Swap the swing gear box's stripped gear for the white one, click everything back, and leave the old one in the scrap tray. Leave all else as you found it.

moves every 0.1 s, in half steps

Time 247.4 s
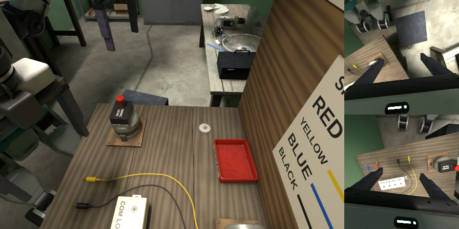C548 R443579293500600500541500591128e376524261 L458573401500600500541500591128e415513462

hold
B504500494
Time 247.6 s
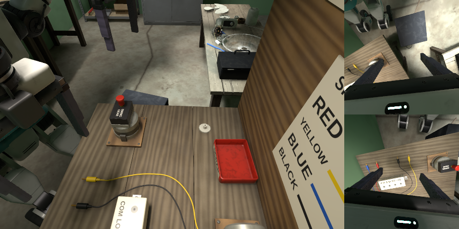C548 R442579293500600500541500591128e376524261 L458573400500600500541500591128e415513462

B515500480
B526499464
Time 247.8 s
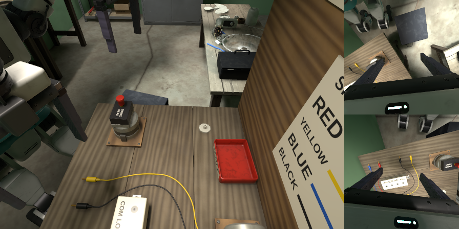C548 R443578288500600499545500589128e376524259 L462572395501600500545500589128e420513459

R502504494 L505502494 B530499458
B525499464
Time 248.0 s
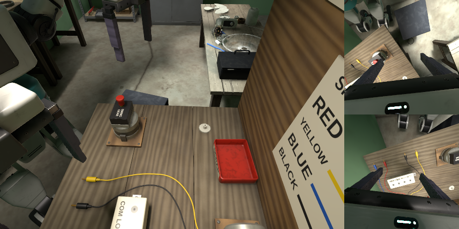C548 R444579277500600500551500586128e374524253 L470573382500600500551500586128e432513451

B514500482
R500496506 L496498504 B503500503
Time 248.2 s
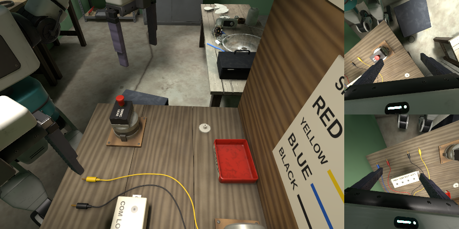C548 R444579274500600500552500585128e374524250 L473573379500600500552500585128e438513445

L498500506 B498500523
L499500504 B498500539
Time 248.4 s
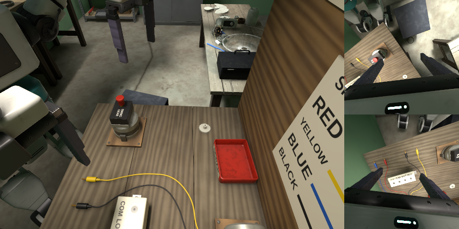C548 R447579280500600500548500587128e377524252 L471573385500600500549500587128e435513448

R501500501 L500500503 B500500552
B500500561
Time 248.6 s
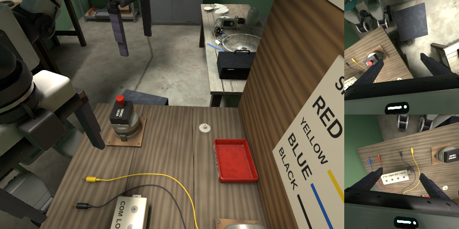C548 R452579286500600500543500590128e385524254 L469573392500600500543500590128e428513455

R500500503 B500500565
L499500501 B500500564
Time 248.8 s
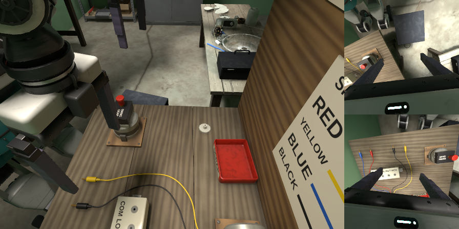C548 R461579300500600500531500595128e396524259 L464573407500600500532500595128e418513463

B500500557
B500500544
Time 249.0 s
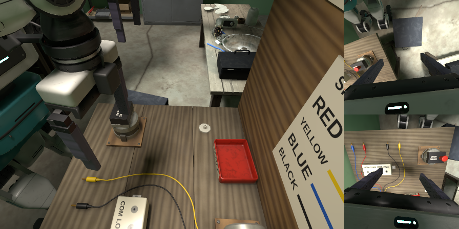C548 R465579307500600500525500597128e405524263 L461573415500600500525500597128e408513469

R500500497 B500500528
L500500497 B500500512
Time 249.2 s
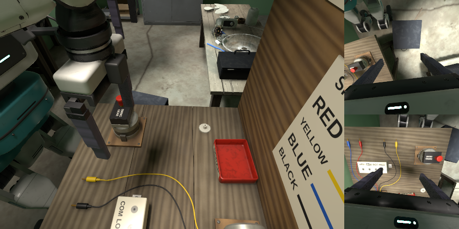C548 R467579313500600500520500598128e410524266 L458573421500600500520500598128e403513471

R498500496 L501500496
R500500497
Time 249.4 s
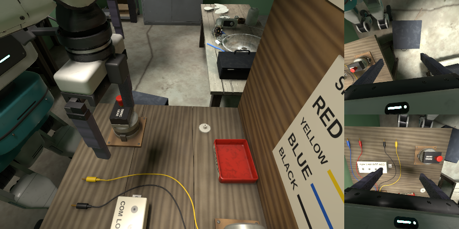C548 R467579313500600500520500598128e410524266 L458573420500600500520500598128e403513471

hold
hold
hold
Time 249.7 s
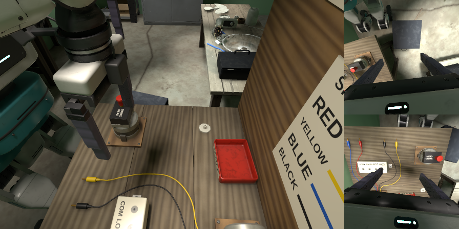C548 R467579312500600500520500598128e410524266 L458573420500600500520500598128e403513471

hold
L501502487499508499460
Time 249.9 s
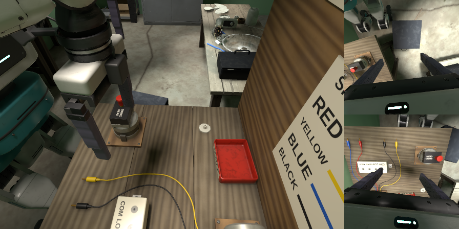C548 R467579312500600500520500598128e410524266 L458573420500600500521500598128e403513471

L501506472497516497460
L502510456496524496460
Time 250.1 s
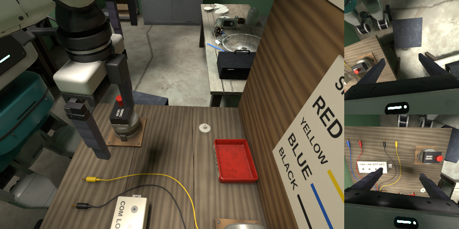C548 R467579313500600500520500598128e410524266 L458574416501600498528501596105e404513470

L501512445493530493460
L502512440491534495474
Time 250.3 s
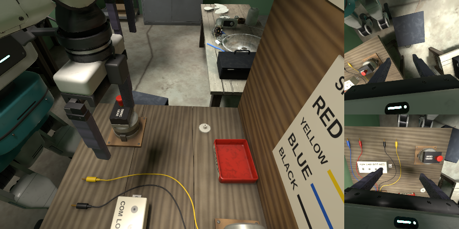C548 R467579312500600500520500598128e410524266 L458575411503600496537502593076e405512469

L502512440491534495500
L502512440491534495500
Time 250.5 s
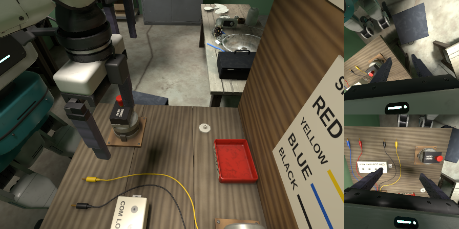C548 R467579313500600500520500598128e410524266 L458576405504600493548504587068e408512467

L501512439493534493500
L501512439493534493500
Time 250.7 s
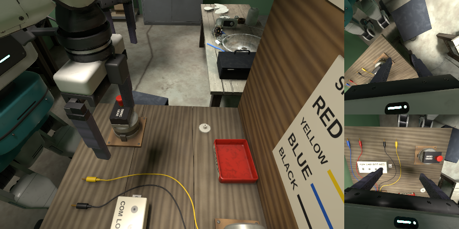C548 R467579313500600500520500598128e410524266 L458578397505599489562505578068e410512465

L501512439491534495500
L502512440491534495500
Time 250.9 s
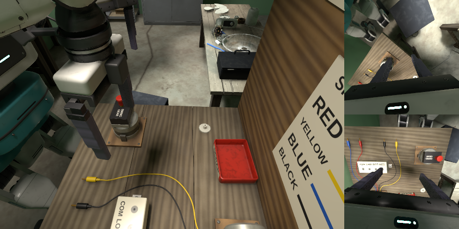C548 R467579312500600500520500598128e410524266 L458579391505599486570506572068e413511463

L502512440490534494500
L501512439490532494500
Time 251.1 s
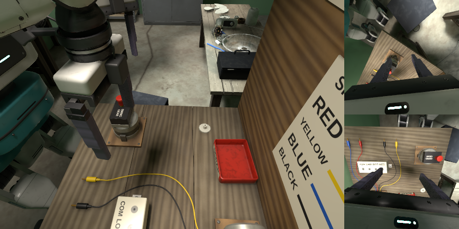C548 R467579312500600500520500598128e410524266 L459580383506598481580507559068e415511461

L499512441491532495500
L499512441493534493500
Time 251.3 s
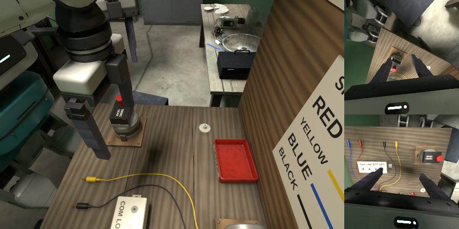C548 R467579312500600500520500598128e410524266 L458582377505597478587507548068e418512458

L501512439493534493500e537518479
L501512439491534495500e543528482
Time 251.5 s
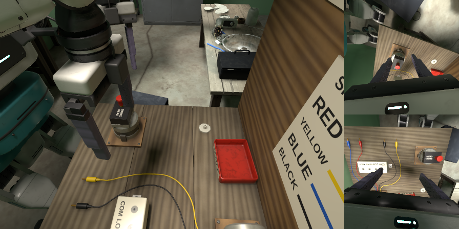C548 R467579312500600500520500598128e410524266 L458583372504597476592506539068e422513455

L501514442491532495500e537524479
L499514441491532495500
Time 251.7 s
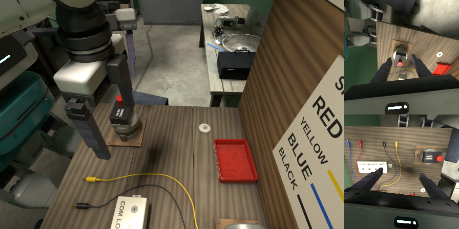C548 R467579313500600500520500598128e410524266 L458585364502596472597505524068e426516453

L498516439491534495500
L501524439491534492500
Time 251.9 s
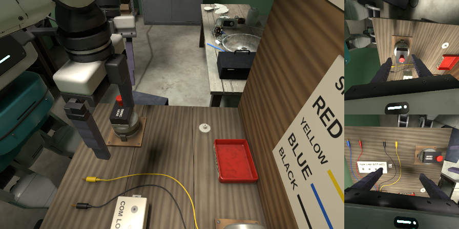C548 R467579312500600500520500598128e410524266 L458587357500595468599503511068e430517449

L501532442493532493500
L499532453493526496500e533530475
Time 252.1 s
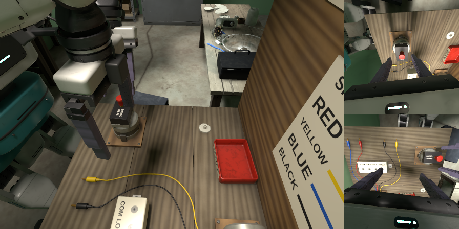C548 R467579312500600500520500598128e410524266 L458590351498594466600501499068e433519445

L499524467494518498500e531540490
L500512484497508497500e520530499
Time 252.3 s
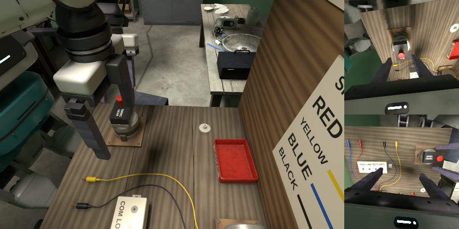C548 R467579313500600500520500598128e410524266 L458593348497593465600501494068e437523443

L500504494499502499500
hold
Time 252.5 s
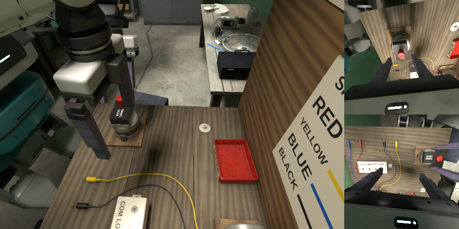C548 R467579313500600500520500598128e410524266 L458593347497593464600500493068e438525443

hold
L501514501
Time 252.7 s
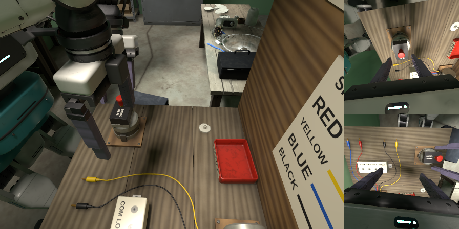C548 R467579312500600500520500598128e410524266 L458593347498593464600500493068e438525443

L501530501500502500500
L499542501
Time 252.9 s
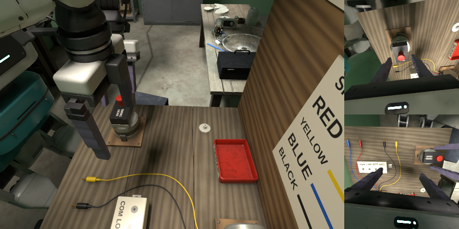C548 R467579312500600500520500598128e410524266 L458597347497593464600500492068e438526443

L499544501
L500540500
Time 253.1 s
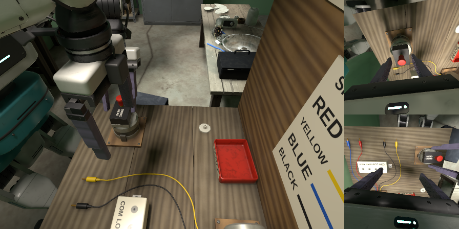C548 R467579312500600500520500598128e410524266 L458602348497593464600500492068e439527443

L500532500
L500518500
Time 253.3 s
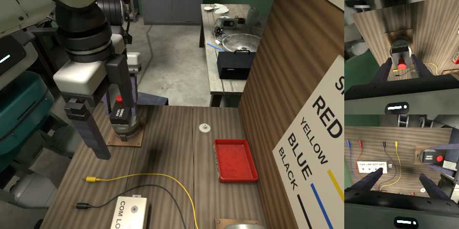C548 R467579312500600500520500598128e410524266 L458605348497593464600500492068e440529443

hold
L500500500
L500500500500500500460
L500500500500500500460
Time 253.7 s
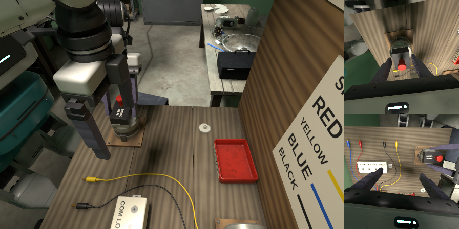C548 R467579312500600500520500598128e410524266 L458605348497593464600500492068e440529443

L500500500500500500460
hold
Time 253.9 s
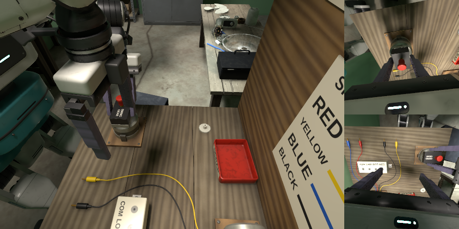C548 R467579312500600500520500598128e410524266 L458605348497593464600500492051e440529443

L500500500500500500460
L499500499500500500490
L499500499500500500490
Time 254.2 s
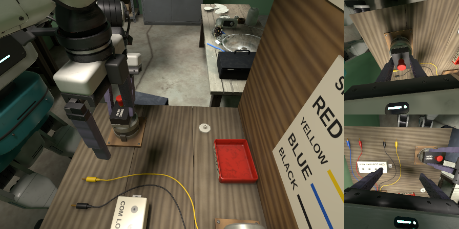C548 R467579313500600500520500598128e410524266 L458605348497593464600500492050e440529443

L499500499500500500490
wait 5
L500488500
L500476500
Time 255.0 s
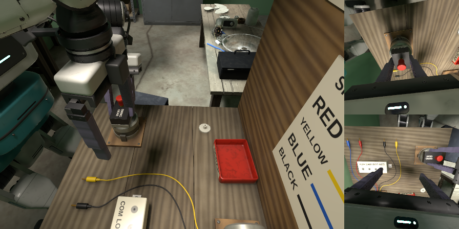C548 R467579312500600500520500598128e410524266 L458604347497593464600500492050e440529443

L500458500
R499500501500500500460 L500454503
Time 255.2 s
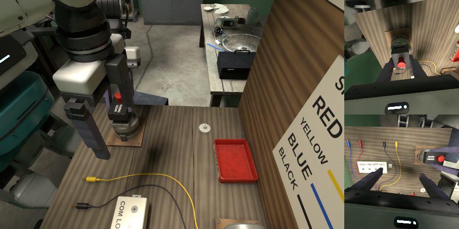C548 R467579312500600500520500598128e410524266 L458599347497593464600500492050e439527443

R497504513500498494460 L498450511
R493510526498496487460 L493448526
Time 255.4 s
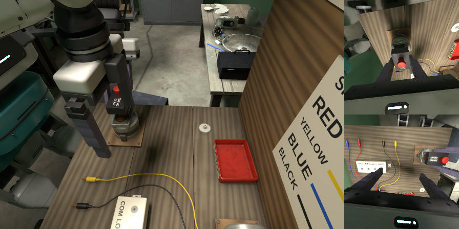C548 R467580314503600500519500598128e409524266 L458594349497593464600500492050e438525444

R488512543497496479500 L485466550
R485518556497494473460 L479488575
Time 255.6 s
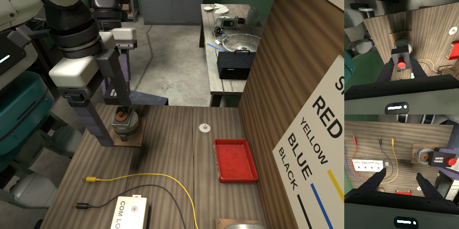C548 R465581319512599498517500598094e408523265 L456591356498593464600500493050e435524449

R484520560497492470460 L473500591
R484518560497492470460 L473502594e448516580
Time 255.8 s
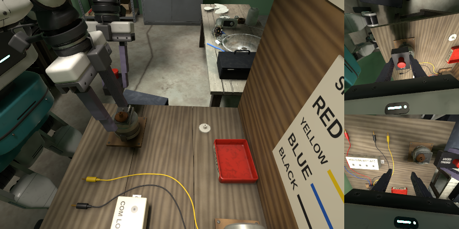C548 R464583326523597497514499599055e407521265 L453591366498593463600499493050e430526459

R482518562497494470460 L478502576e453512562
R482520562497494470474 L483502555
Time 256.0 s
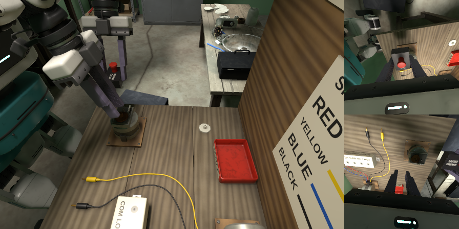C548 R462585333534594496512500599020e407519267 L451591374498593464600500493050e424528466

R484518560498492472500 L490502529
R485516559498492472500
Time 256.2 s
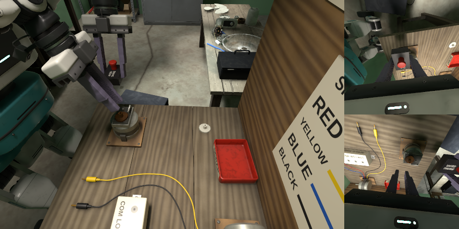C548 R460587340544590496509500600020e407517270 L450591376497593464600500492050e422529469

R489512546499494477500e501478538
R491510532499496486500
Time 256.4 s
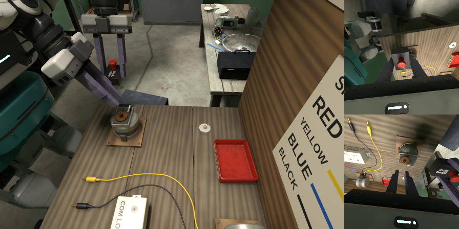C548 R459589344551586496507500600020e407515274 L450591376497593464600500492050e422529469

R495504514
R499502504
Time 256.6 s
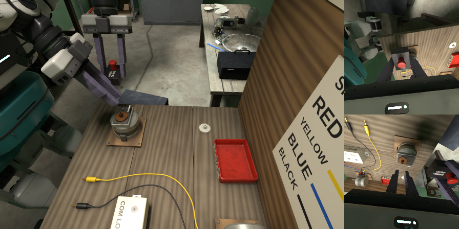C548 R458589345553585497507500600020e408514276 L450591376497593464600500492050e422529469

R501500501500500500500
R500500500
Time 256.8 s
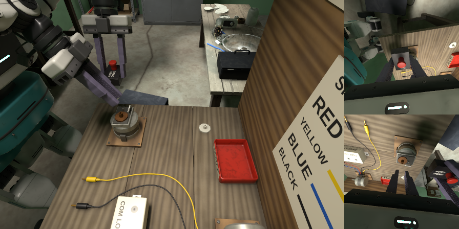C548 R459589346553585497507500600020e408514276 L450591376497593464600500492050e422529469

R500502500
R501516499
